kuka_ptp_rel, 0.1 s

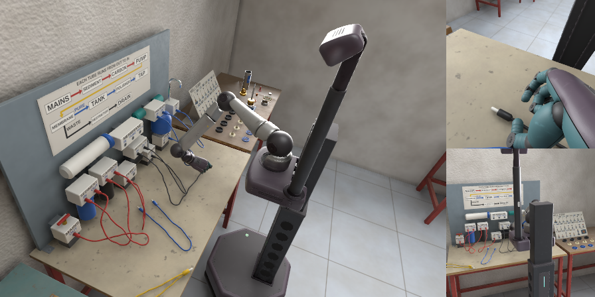R joints 26 84 43 84 111 -91 50, 435 -96 51, 6 -50 -86, -99 -12 0, 16, tips 17 25 107, 17 68 108, 6 44 74, -10 40 67, -22 39 59. Torso joints 779. Base. Camera 44 1063 1161, 19 -76 -62, -93 -35 14

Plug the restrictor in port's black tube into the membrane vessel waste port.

PTP_REL {A1 0.28, A2 0.98, A3 -0.61, A4 -0.82, A5 -0.80, A6 0.80, A7 -1.29}
GRIP(14.3)
